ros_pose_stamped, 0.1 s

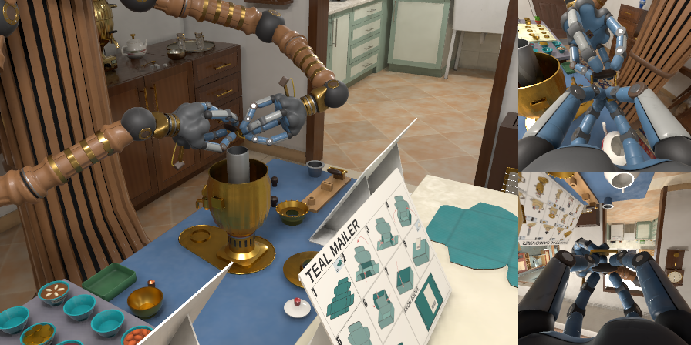R 499 123 1003, 23 93 -30, -63 37 68, 34, tips 0 -27 179, 26 0 179, 0 26 179, -26 0 179. L 529 175 978, -62 -73 -29, -58 17 79, 5, tips 0 15 176, 10 2 175, 0 -9 175, -13 -1 177. Base. Camera 1297 -897 1504, -50 74 -45, 83 55 -2
right_pose: {position: {x: 0.4993, y: 0.1226, z: 1.0033}, orientation: {x: -0.214, y: 0.776, z: 0.517, w: 0.290}}
right_gripper: {position: 0.0335}
right_thumb: {thumb_x: 0.0000, thumb_y: -0.0268, thumb_z: 0.1787}
right_index: {index_x: 0.0262, index_y: -0.0004, index_z: 0.1788}
right_middle: {middle_x: 0.0002, middle_y: 0.0264, middle_z: 0.1789}
right_ring: {ring_x: -0.0264, ring_y: -0.0003, ring_z: 0.1790}
left_pose: {position: {x: 0.5290, y: 0.1753, z: 0.9781}, orientation: {x: 0.642, y: -0.485, z: -0.034, w: 0.593}}
left_gripper: {position: 0.0047}
left_thumb: {thumb_x: 0.0000, thumb_y: 0.0150, thumb_z: 0.1763}
left_index: {index_x: 0.0095, index_y: 0.0016, index_z: 0.1752}
left_middle: {middle_x: -0.0004, middle_y: -0.0093, middle_z: 0.1752}
left_ring: {ring_x: -0.0134, ring_y: -0.0012, ring_z: 0.1769}
base: {forward: 0.0000, left: 0.0000, turn_left: 0.000}

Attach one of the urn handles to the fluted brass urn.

right_pose: {position: {x: 0.5011, y: 0.1288, z: 1.0008}, orientation: {x: -0.214, y: 0.776, z: 0.516, w: 0.292}}
right_gripper: {position: 0.0332}
right_thumb: {thumb_x: 0.0000, thumb_y: -0.0269, thumb_z: 0.1787}
right_index: {index_x: 0.0256, index_y: -0.0004, index_z: 0.1787}
right_middle: {middle_x: 0.0002, middle_y: 0.0258, middle_z: 0.1789}
right_ring: {ring_x: -0.0258, ring_y: -0.0003, ring_z: 0.1790}
left_pose: {position: {x: 0.5290, y: 0.1752, z: 0.9783}, orientation: {x: 0.642, y: -0.485, z: -0.034, w: 0.593}}
left_gripper: {position: 0.0000}
left_thumb: {thumb_x: -0.0020, thumb_y: 0.0080, thumb_z: 0.1723}
left_index: {index_x: -0.0009, index_y: -0.0002, index_z: 0.1685}
left_middle: {middle_x: 0.0005, middle_y: 0.0008, middle_z: 0.1691}
left_ring: {ring_x: 0.0006, ring_y: 0.0006, ring_z: 0.1689}
base: {forward: 0.0000, left: 0.0001, turn_left: 0.000}
